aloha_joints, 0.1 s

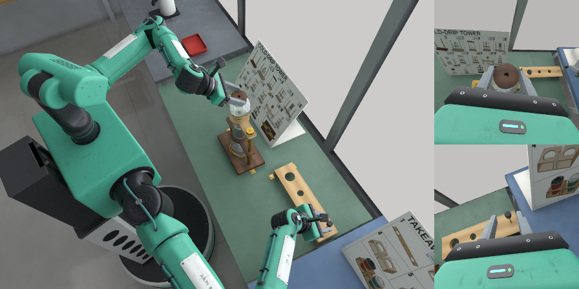R joints 97 94 -123 122 20 -51 -93, 510 -560 187, 68 -33 -66, -44 -90 -1, 44. L joints 88 17 -77 121 47 -90 -106, 532 -75 410, 68 -31 -66, -42 -91 -1, 56. Torso joints 641. Base. Camera 122 -582 1215, 25 43 -87, 79 -61 -8
[1.540, 0.294, -1.346, 2.116, 0.820, -1.576, -1.847, 0.51, 1.688, 1.632, -2.151, 2.124, 0.354, -0.892, -1.618, 0.40, 0.641, 0.000, 0.000, 0.000]

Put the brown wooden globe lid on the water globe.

[1.539, 0.295, -1.347, 2.116, 0.821, -1.576, -1.848, 0.69, 1.675, 1.601, -2.160, 2.090, 0.335, -0.879, -1.591, 0.40, 0.641, 0.000, 0.000, 0.000]
